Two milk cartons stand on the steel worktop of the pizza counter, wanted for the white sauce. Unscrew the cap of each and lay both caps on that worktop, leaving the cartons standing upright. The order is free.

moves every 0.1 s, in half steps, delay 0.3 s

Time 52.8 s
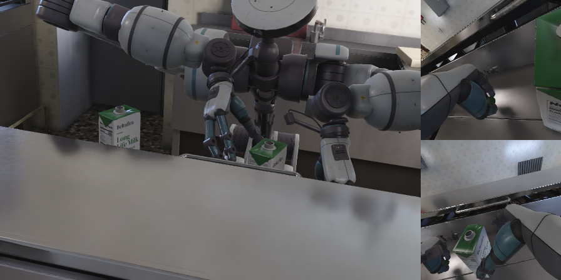C525 R529631521555574462443499418119t522488652i530626655m505628655e407574598 L579661504501600500482500598018t521462653i530423655m506423654e686597553

L500522500
L500514500t501493499i500505499
L499506498t500498500i500501500m500501500
Lt500501500i500499500m500499500
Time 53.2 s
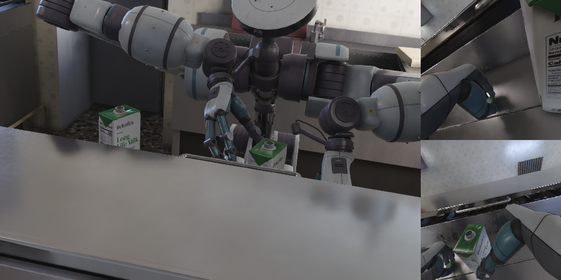C525 R529631520555574462443500418119t522488652i530626655m505628655e407574598 L579668504500600500499500600018t521462653i530423655m506423654e691602557

L500500500
Lt500501500i500499500m500499500
Li500499500m500498500
Lt500504500i500496500m500496500
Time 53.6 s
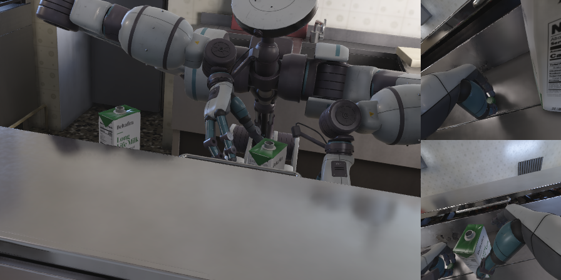C525 R529631520555574462443500418119t522488652i530626655m505628655e407574598 L579669504500600500499500600021t521464654i530422655m505422655e692603557

Lt500504500i500494500m500495500
Li500496500
hold
hold
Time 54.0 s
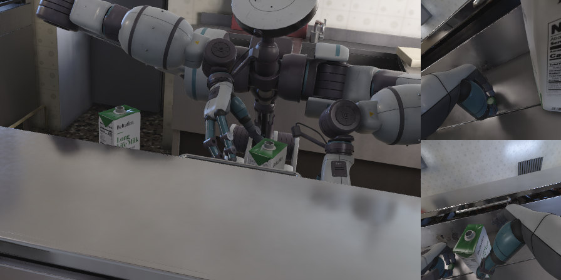C525 R529631520555574462443499418119t522488652i530626655m505628655e407574598 L579669504500600500499500600028t521467653i530418655m505418655e692603557

Lt501500500
hold
hold
hold
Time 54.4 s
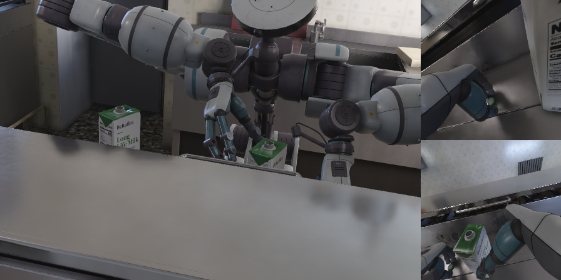C525 R529631520555574462443499418119t522488652i530626655m505628655e407574598 L579669504500600500499500600031t521468653i530417655m505417655e692603557

hold
hold
hold
hold
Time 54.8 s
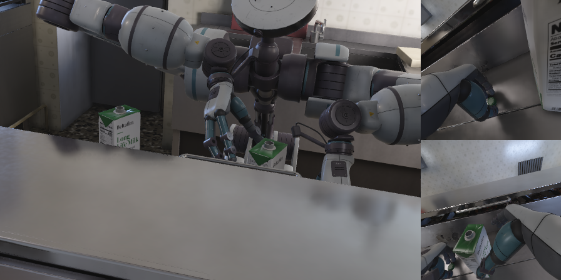C525 R529631520555574462443499418119t522488652i530626655m505628655e407574598 L579669504500600500499500600031t521468653i530417655m505417655e692603557

R496488502t500499500i500503499m501501500 L500476500t500501500i500498500m500498500
R494474505i500504499m501502500 L500450500t500502500i500497500m500497500
R491468509t500499500 L501426502
R491470509 L501412502t500501500i499500500m501500500e497486504
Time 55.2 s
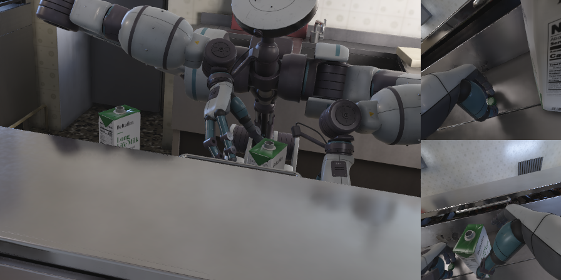C525 R529631521555575462443500418119t522488652i530626655m505628655e407574598 L579669504500600500499500600031t521468653i530417655m505416655e692603557

R492470506 L500406500t500503500i500497500m500497500e496484502
R491472505 L499408498t500507500i500494500m500494500e495494496
R491470505 L498408501t500510500i500490500m500490500e493488495
R490472507 L498410501t500511500i500489500m500489500
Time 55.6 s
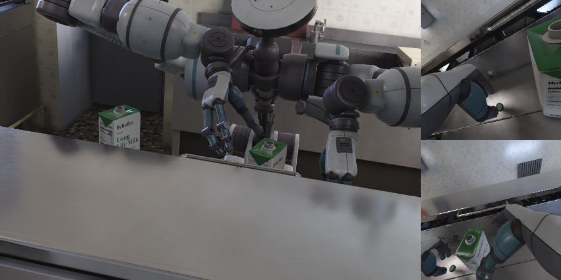C525 R527624522555574462443499418119t522486652i530629654m506630655e405571604 L579650504500600500499500600036t521470653i530414655m506414655e692599558

R490470507 L500408500t500512500i500489500m500489500e487480493
R489470506 L500408500t500512500i500489500m500489500e486482491
R491470505 L500410500500502500500t500512500i500489500m500489500
R491472505 L500410500t500512500i500489500m500489500
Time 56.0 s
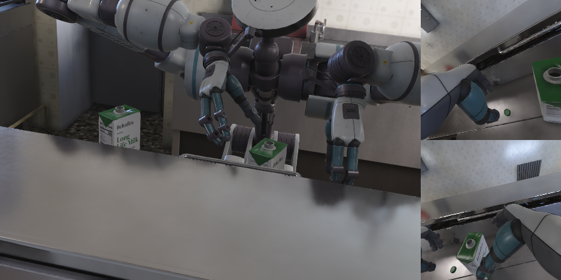C525 R525618523555574462443500418119t522486652i530629654m506630655e404570607 L579632504500600500499500600057t521480653i530403655m506403655e691597558

R492472506 L501422502t500511500i500489500m500489500
R493476508 L498440501t500511500i500489500m500489500
R496484505 L500466500t500511500i500489500m500488500
Lt500511499m500488500
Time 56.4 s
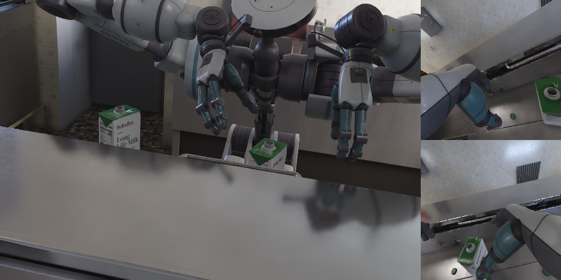C525 R523611525555574462443500418119t522486652i530629654m506630655e403568613 L579611504499600500500500600088t521496654i530388655m506388655e687590556

R501500497 Lt501510498i500491498m500489499
L499502498i500493498
hold
Lm500499500
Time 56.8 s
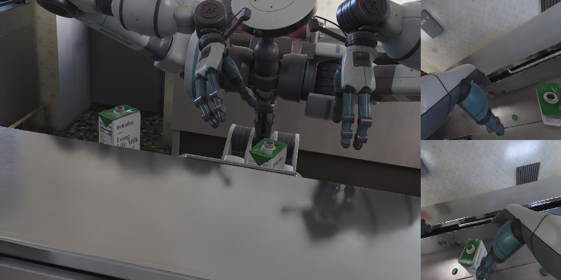C525 R522609525555574462443500418119t522486652i530629654m506630655e402567614 L579607504500600500500500600113t521509653i530377655m505375655e686589556

Lt500501500
hold
hold
hold
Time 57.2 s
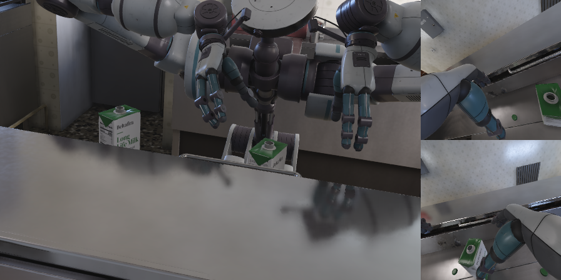C525 R522609525555574462443500418119t522486652i530629654m506630655e402567614 L579607504500600500500500600119t522513652i530370653m505370654e686589556

hold
hold
hold
hold
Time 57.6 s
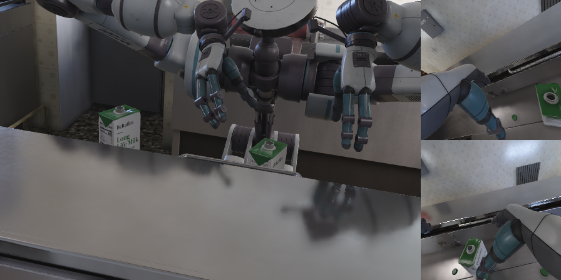C525 R522609525555574462443500418119t522486652i530629654m506630655e402567614 L579607504500600500500500600119t522514652i530370653m505370654e686589556

hold
hold
hold
hold
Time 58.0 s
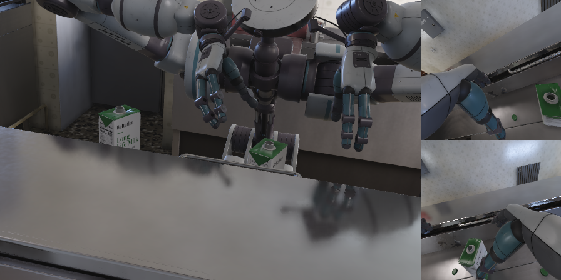C525 R522609525555574462443500418119t522486652i530629654m506630655e402567614 L579607504500600500500500600119t522514652i530370653m505370654e686589556

hold
hold
hold
hold
